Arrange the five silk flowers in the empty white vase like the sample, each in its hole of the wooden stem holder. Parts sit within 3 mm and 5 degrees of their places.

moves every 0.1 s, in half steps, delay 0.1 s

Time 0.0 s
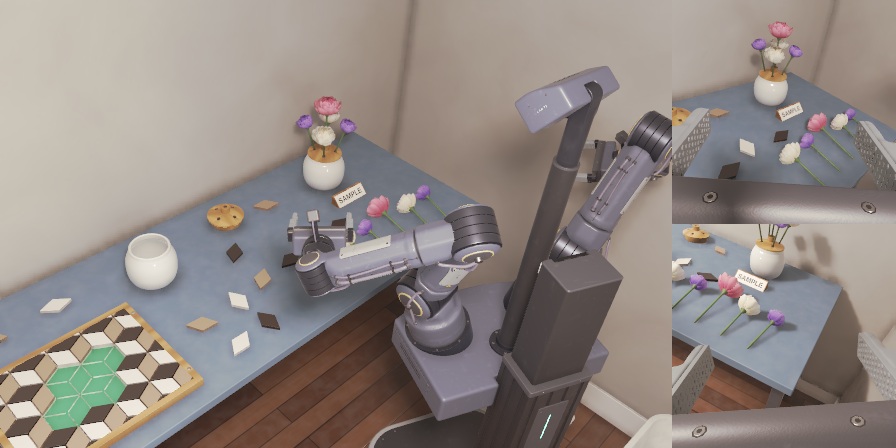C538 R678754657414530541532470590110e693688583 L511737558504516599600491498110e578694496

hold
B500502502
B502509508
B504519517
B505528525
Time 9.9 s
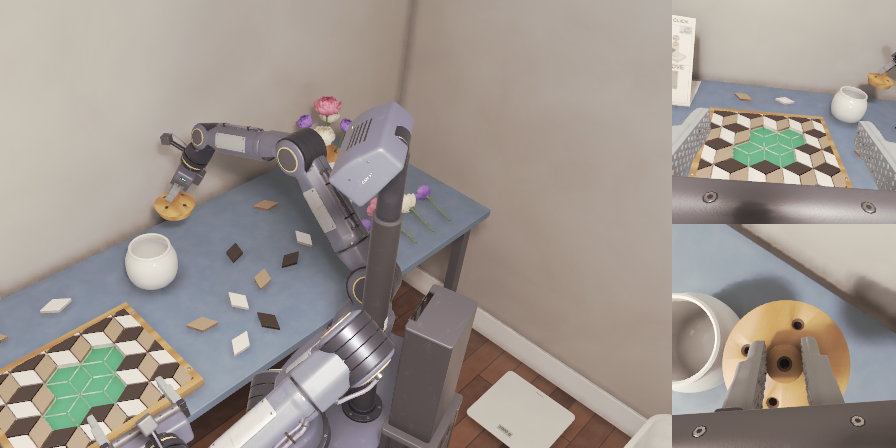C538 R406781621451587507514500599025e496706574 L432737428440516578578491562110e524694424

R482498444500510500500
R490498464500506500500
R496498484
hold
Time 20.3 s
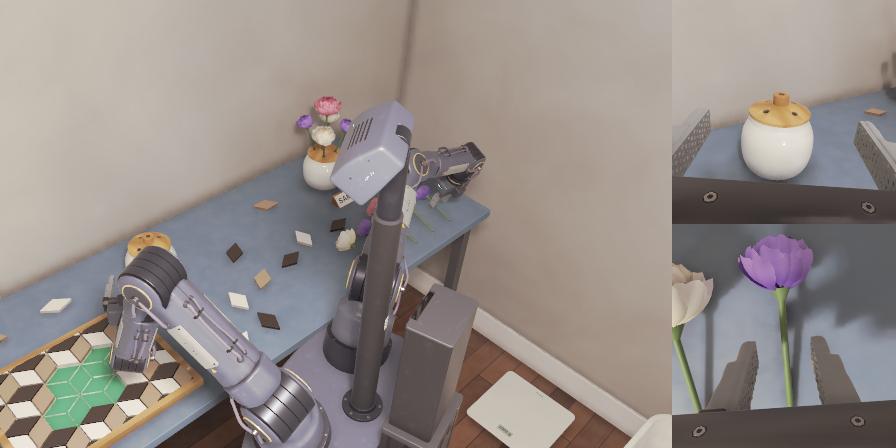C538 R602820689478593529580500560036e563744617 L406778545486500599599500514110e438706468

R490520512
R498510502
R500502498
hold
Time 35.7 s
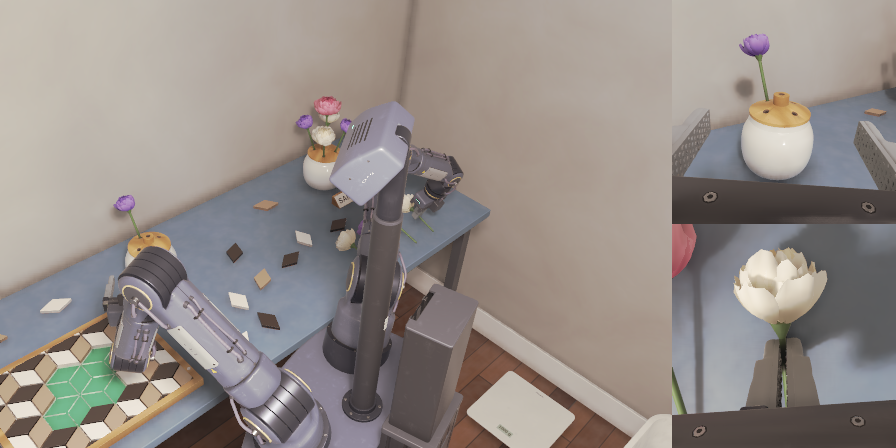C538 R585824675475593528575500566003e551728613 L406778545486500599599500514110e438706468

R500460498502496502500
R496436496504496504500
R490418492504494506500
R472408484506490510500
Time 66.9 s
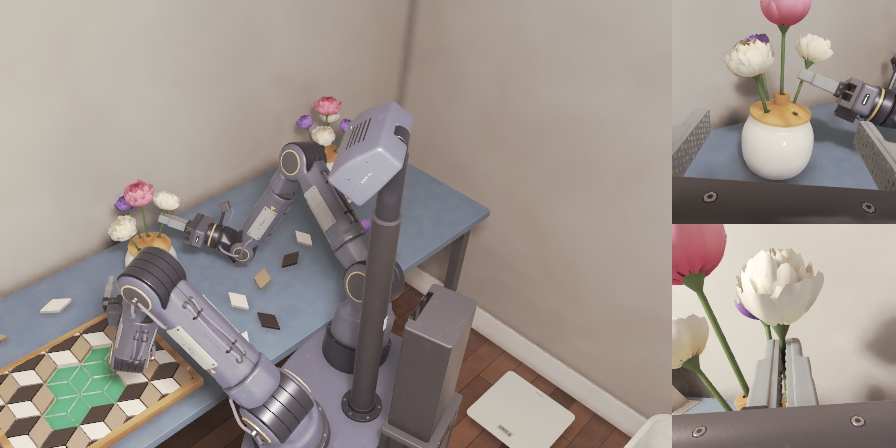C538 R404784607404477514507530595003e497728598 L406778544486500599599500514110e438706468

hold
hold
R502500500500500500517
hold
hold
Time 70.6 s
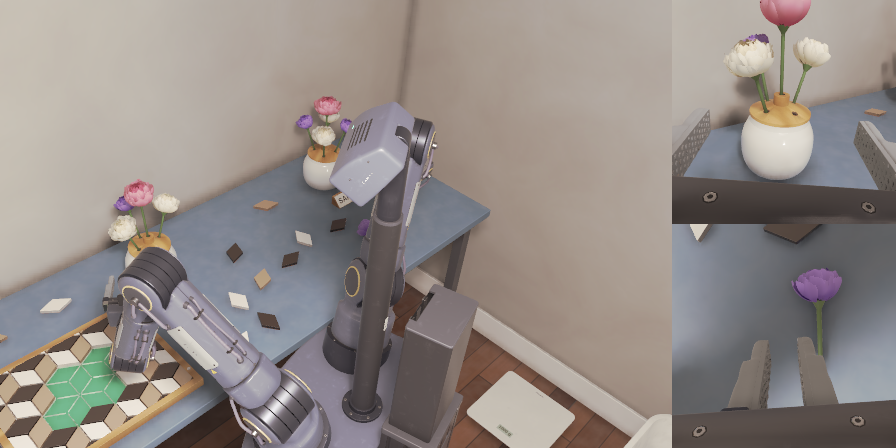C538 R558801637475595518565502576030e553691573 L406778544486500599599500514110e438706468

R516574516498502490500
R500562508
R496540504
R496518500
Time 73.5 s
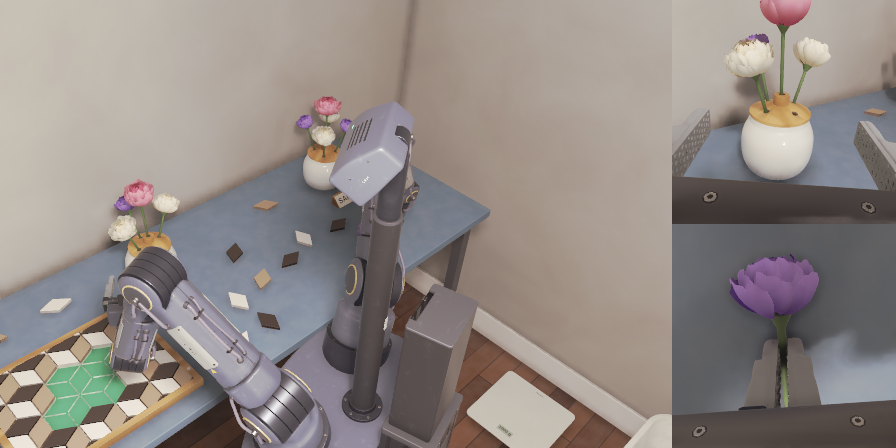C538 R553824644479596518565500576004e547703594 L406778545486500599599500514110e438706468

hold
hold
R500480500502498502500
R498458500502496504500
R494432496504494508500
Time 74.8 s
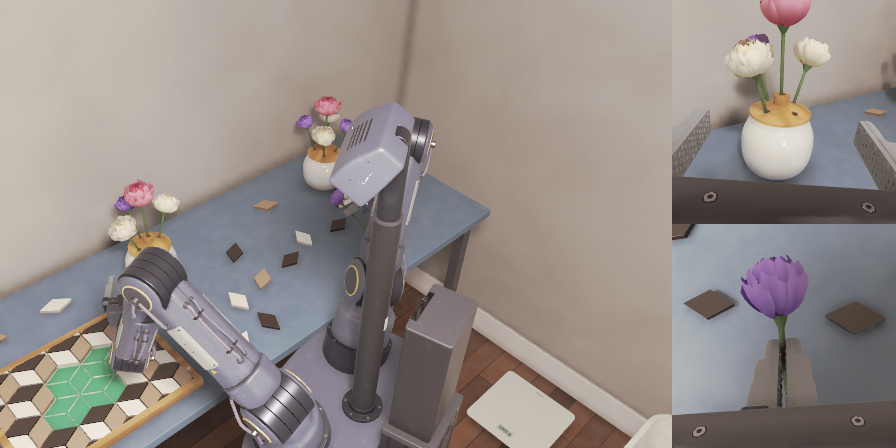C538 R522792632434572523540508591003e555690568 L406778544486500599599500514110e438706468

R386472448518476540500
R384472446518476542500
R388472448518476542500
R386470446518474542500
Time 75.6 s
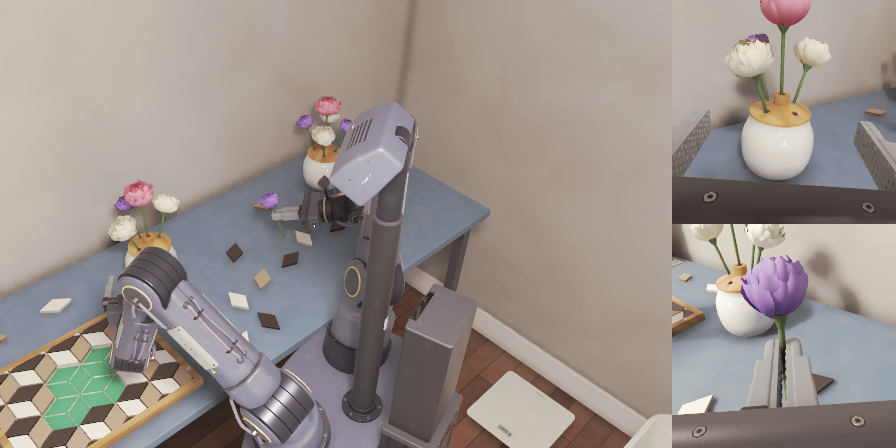C538 R469779607401511501500493600003e545697585 L406778544486500599599500514110e438706468

R392470442518474542500
R394470442518476540500
R396472444518476540500
R400474446516478538500
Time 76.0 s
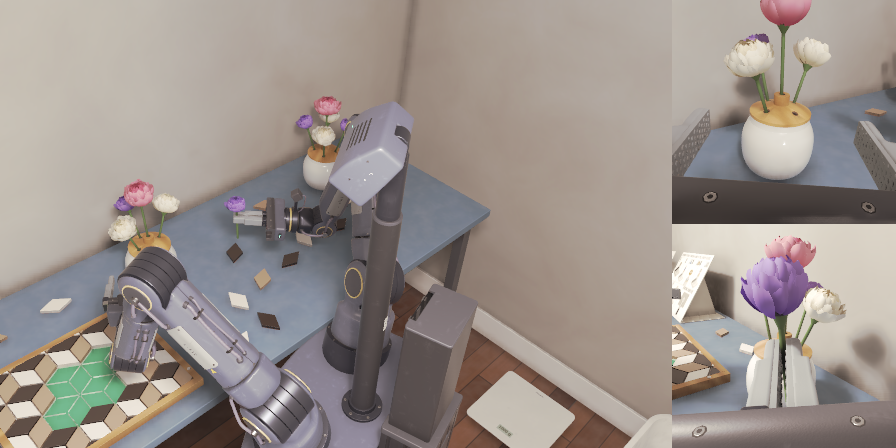C538 R446773596403482482486478597003e531708597 L406778544486500599599500514110e438706468

R404476448514480536500
R416484456512484526500
R430496468508490516500
R440504478504494508500
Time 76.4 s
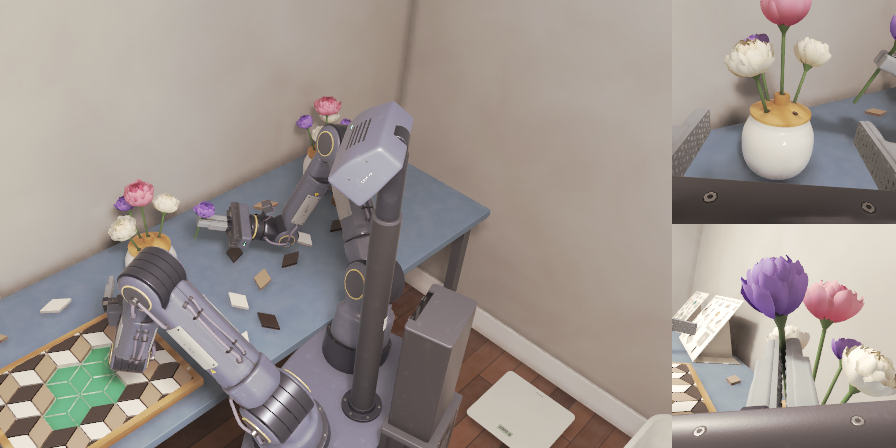C538 R428770587410467471481468593003e517718602 L406778544486500599599500514110e438706468

R440508484
R442512486502500502500
R442514486e454524494
R452510490
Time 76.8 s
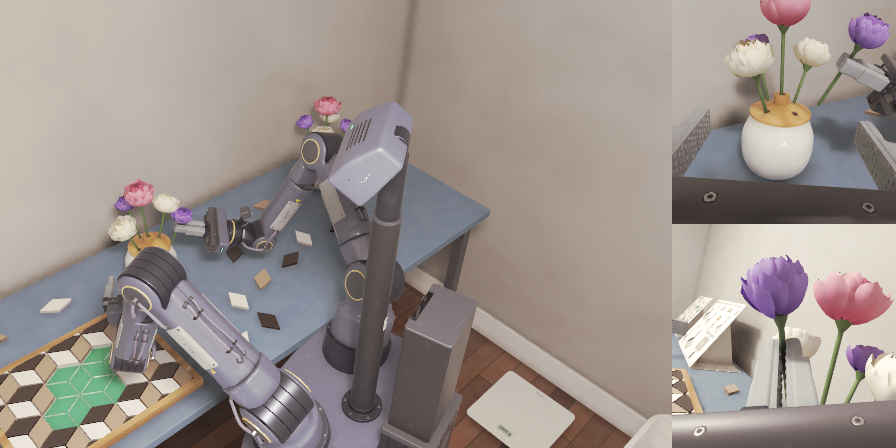C538 R417773585411466470481467593003e508724602 L406778544486500599599500514110e438706468

R464506490500500498500
R482504494
hold
hold
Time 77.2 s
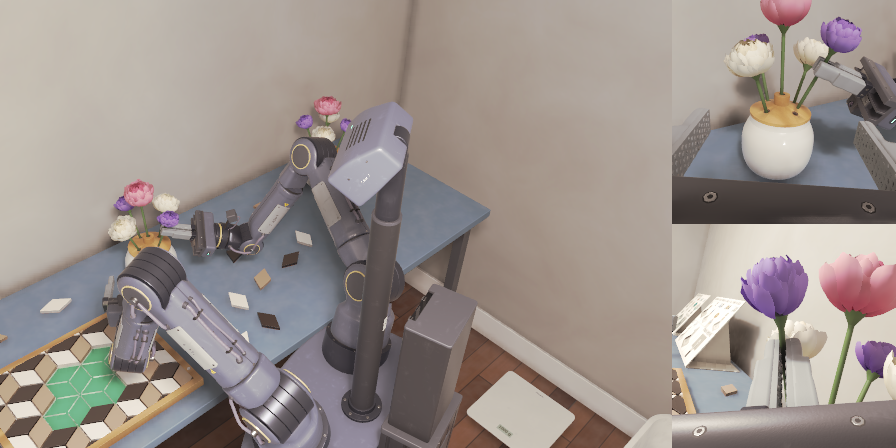C538 R412774584411467470481467593003e504726602 L406778544486500599599500514110e438706468

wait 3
R504498498
hold
hold
R502498500
hold
R502500500
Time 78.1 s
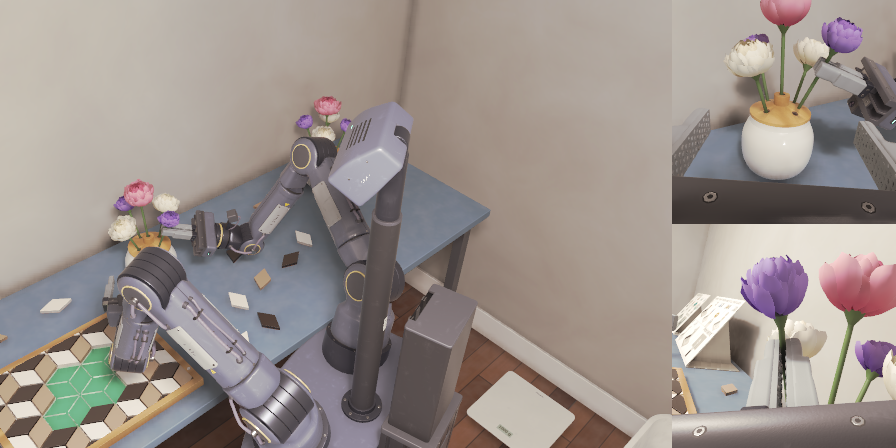C538 R412774584411467470481467593003e505726602 L406778544486500599599500514110e438706468

R498506502
R496514506498500500500
R492520508496500498500
R490520508496502496500
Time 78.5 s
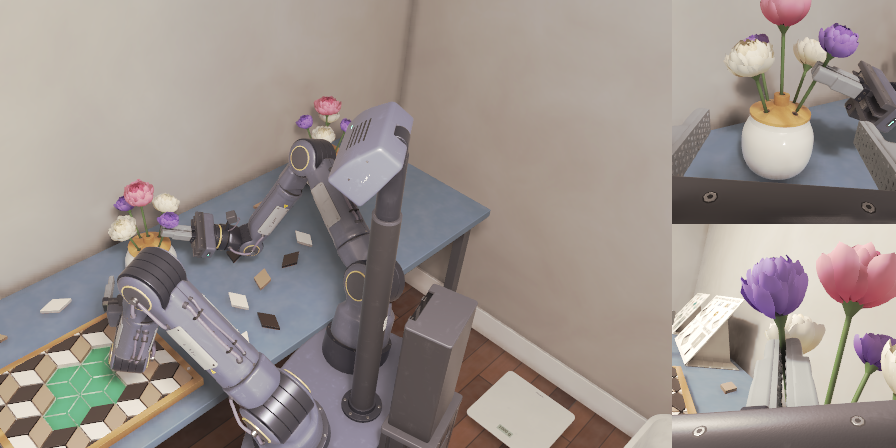C538 R411777585410467470481469593003e503729603 L406778544486500599599500514110e438706468

R490522508494502494500
R490522508494502492500
R490520508494502492500
R492516506496502494500
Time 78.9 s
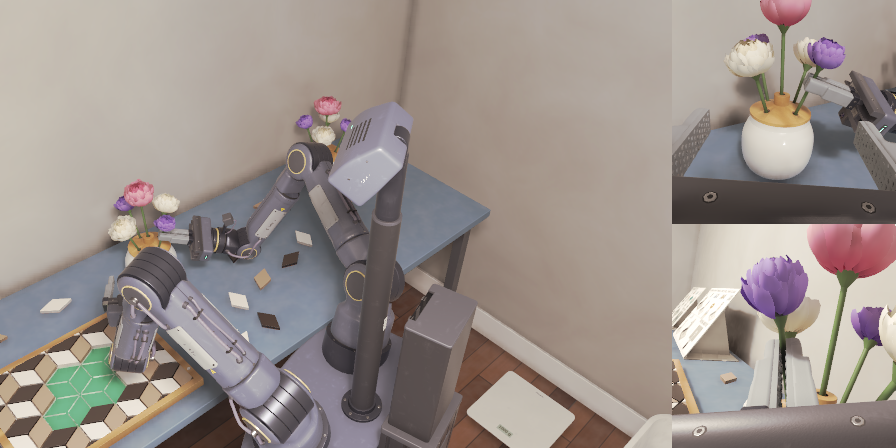C538 R408782587408471473480474595003e502731603 L406778544486500599599500514110e438706468

R496510502
hold
hold
R500498500500500500517
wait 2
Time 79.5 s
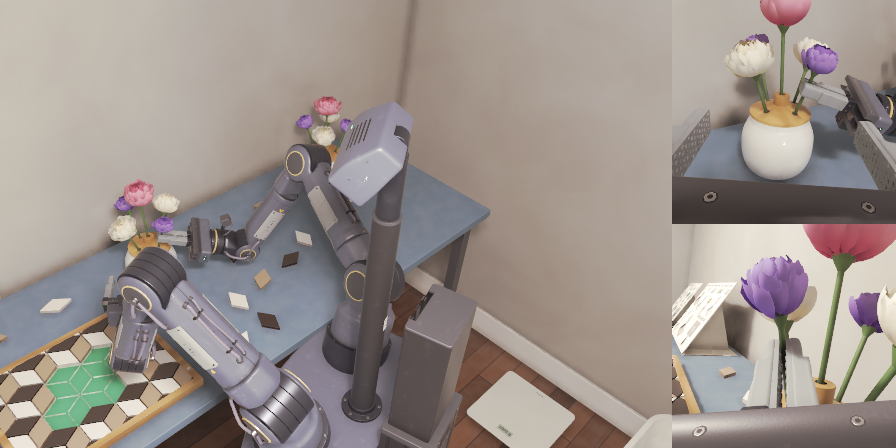C538 R407783588408472474481475595003e501732603 L406778544486500599599500514110e438706468

R502498498
hold
hold
hold
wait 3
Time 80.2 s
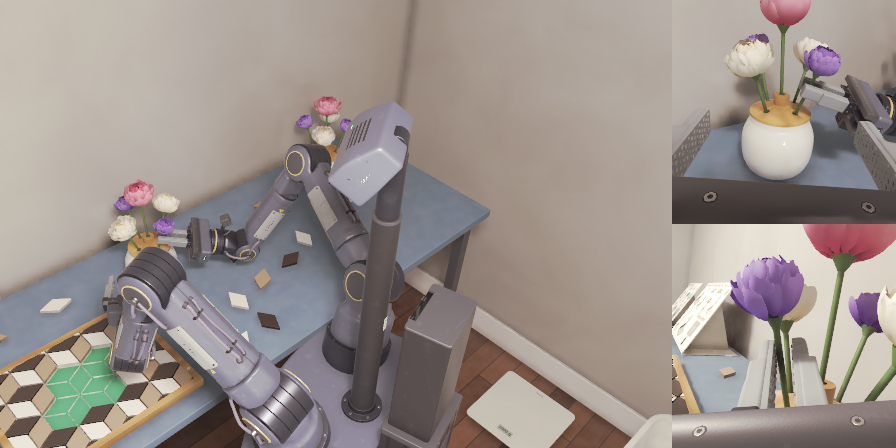C538 R407783588408471474481475595020e501732603 L406778544486500599599500514110e438706468

R504498500
R516496502
R532494504
R554492508
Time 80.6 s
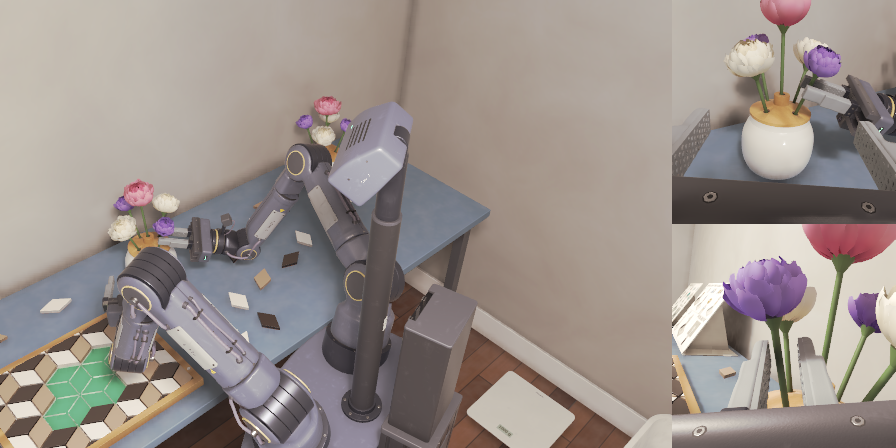C538 R409783588408471474481475595020e503731604 L406778544486500599599500514110e438706468

R570490512
R580486516
R582482516500500500540
R582472514500500500540
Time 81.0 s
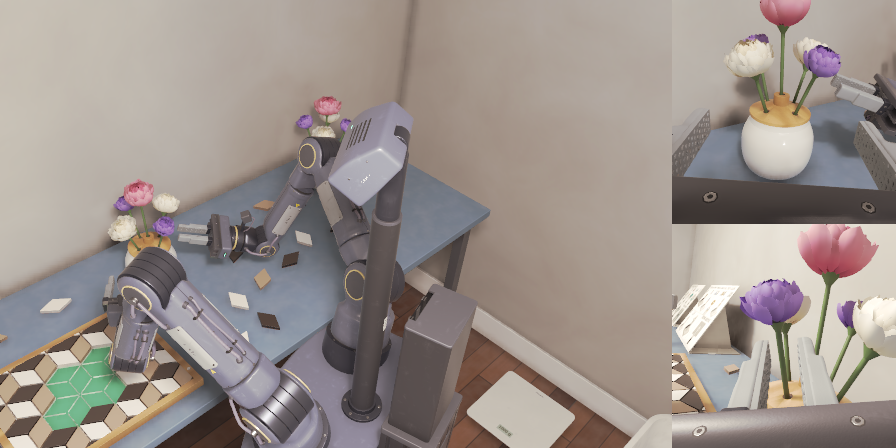C538 R425781591408472474481475595020e513725606 L406778544486500599599500514110e438706468

R580464514500498500540
R574454512500498502540
R566452510500500502540
R546462506500500500540
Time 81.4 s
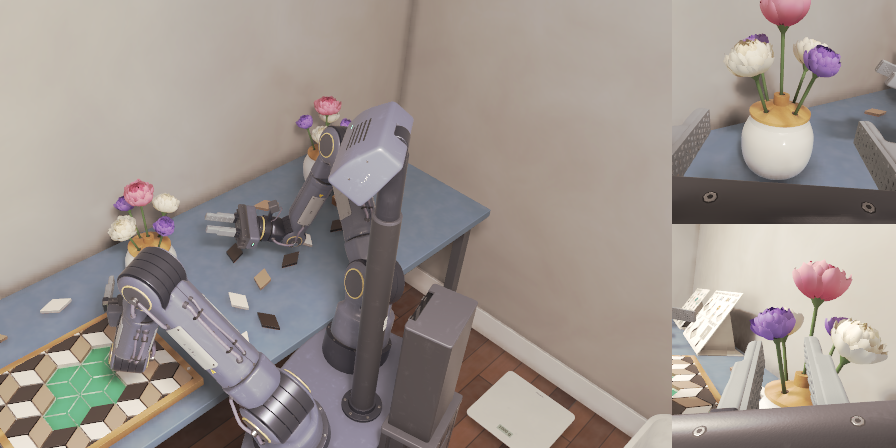C538 R443772595408472474481475595051e525716603 L406778544486500599599500514110e438706468

R530474504500500500529
R514488502
R506494500
hold
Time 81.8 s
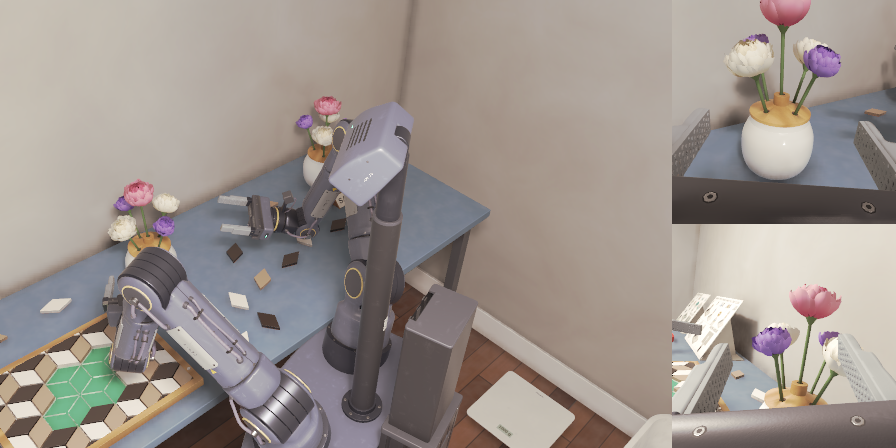C538 R447768596408472474481475595080e529712601 L406778544486500599599500514110e438706468

hold
hold
hold
hold
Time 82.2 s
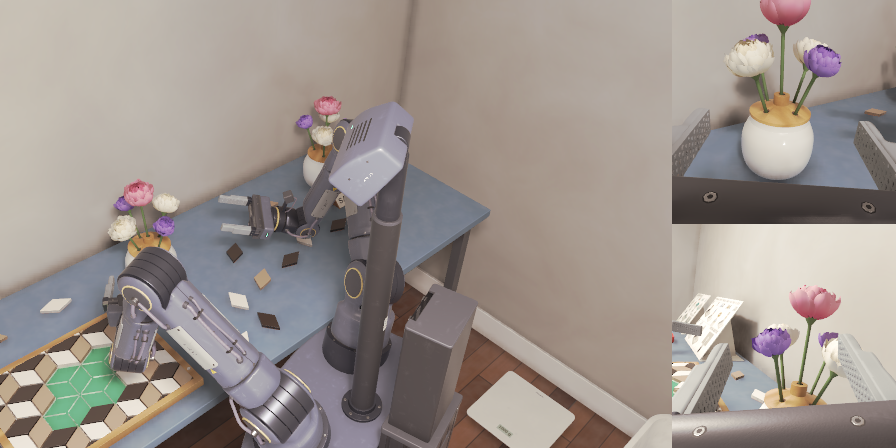C538 R447768596408472474481475595080e529712601 L406778544486500599599500514110e438706468

hold
hold
hold
hold
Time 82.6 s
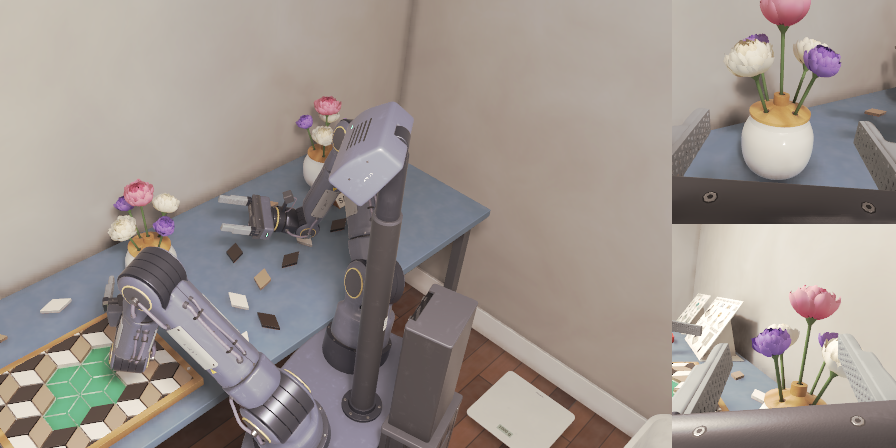C538 R447768596408472474481475595080e529712601 L406778544486500599599500514110e438706468

done
